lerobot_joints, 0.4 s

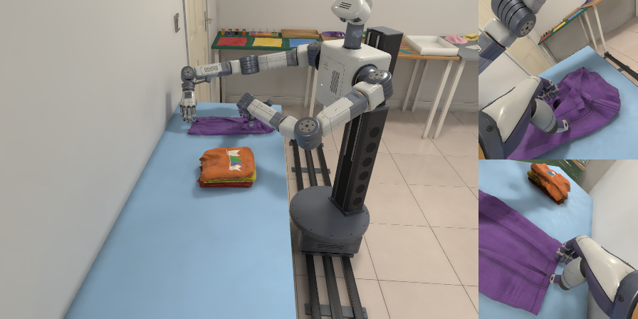R joints 75 32 -67 32 112 -79 -77, 690 -305 40, -4 9 -100, 34 94 7, 32, tips 15 23 124, 21 71 125, 4 71 125, -12 71 121, -28 73 109. L joints 65 8 -76 81 103 -60 -45, 438 -172 47, -17 -20 -97, 28 93 -24, 57, tips 15 -11 124, 21 -83 125, 4 -83 125, -13 -84 122, -28 -86 109. Torso joints 604. Base. Camera 1037 1223 816, -30 -78 -55, -93 36 1
{"right_j1.pos": 74.6, "right_j2.pos": 32.2, "right_j3.pos": -66.9, "right_j4.pos": 31.5, "right_j5.pos": 111.5, "right_j6.pos": -79.1, "right_j7.pos": -76.8, "right_grip.pos": 34, "right_thumb_x.pos": 14.8, "right_thumb_y.pos": 23.4, "right_thumb_z.pos": 124.3, "right_index_x.pos": 20.9, "right_index_y.pos": 70.7, "right_index_z.pos": 125.3, "right_middle_x.pos": 4.0, "right_middle_y.pos": 70.7, "right_middle_z.pos": 125.2, "right_ring_x.pos": -12.4, "right_ring_y.pos": 71.2, "right_ring_z.pos": 121.2, "right_little_x.pos": -27.9, "right_little_y.pos": 72.9, "right_little_z.pos": 109.4, "left_j1.pos": 65.3, "left_j2.pos": 7.6, "left_j3.pos": -75.9, "left_j4.pos": 80.7, "left_j5.pos": 102.5, "left_j6.pos": -60.0, "left_j7.pos": -45.4, "left_grip.pos": 59, "left_thumb_x.pos": 14.8, "left_thumb_y.pos": -11.0, "left_thumb_z.pos": 124.2, "left_index_x.pos": 21.2, "left_index_y.pos": -82.8, "left_index_z.pos": 125.3, "left_middle_x.pos": 4.1, "left_middle_y.pos": -82.9, "left_middle_z.pos": 125.0, "left_ring_x.pos": -12.7, "left_ring_y.pos": -83.8, "left_ring_z.pos": 121.6, "left_little_x.pos": -27.7, "left_little_y.pos": -86.2, "left_little_z.pos": 109.5, "t1.pos": 603.5, "forward.pos": 0.0, "left.pos": 0.0, "turn_left.pos": 0.0}

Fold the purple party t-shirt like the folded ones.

{"right_j1.pos": 76.0, "right_j2.pos": 38.5, "right_j3.pos": -70.7, "right_j4.pos": 43.0, "right_j5.pos": 112.5, "right_j6.pos": -74.6, "right_j7.pos": -65.6, "right_grip.pos": 34, "right_thumb_x.pos": 15.0, "right_thumb_y.pos": 23.5, "right_thumb_z.pos": 124.4, "right_index_x.pos": 20.8, "right_index_y.pos": 70.1, "right_index_z.pos": 125.3, "right_middle_x.pos": 4.0, "right_middle_y.pos": 70.8, "right_middle_z.pos": 125.1, "right_ring_x.pos": -12.4, "right_ring_y.pos": 70.6, "right_ring_z.pos": 121.1, "right_little_x.pos": -27.8, "right_little_y.pos": 72.5, "right_little_z.pos": 109.4, "left_j1.pos": 60.9, "left_j2.pos": 8.3, "left_j3.pos": -73.2, "left_j4.pos": 79.0, "left_j5.pos": 105.3, "left_j6.pos": -58.7, "left_j7.pos": -52.2, "left_grip.pos": 67, "left_thumb_x.pos": 14.9, "left_thumb_y.pos": -7.1, "left_thumb_z.pos": 124.2, "left_index_x.pos": 21.2, "left_index_y.pos": -86.6, "left_index_z.pos": 125.3, "left_middle_x.pos": 4.1, "left_middle_y.pos": -86.7, "left_middle_z.pos": 125.0, "left_ring_x.pos": -12.7, "left_ring_y.pos": -86.8, "left_ring_z.pos": 121.6, "left_little_x.pos": -27.7, "left_little_y.pos": -88.7, "left_little_z.pos": 109.5, "t1.pos": 603.1, "forward.pos": 0.0, "left.pos": 0.0, "turn_left.pos": 0.0}
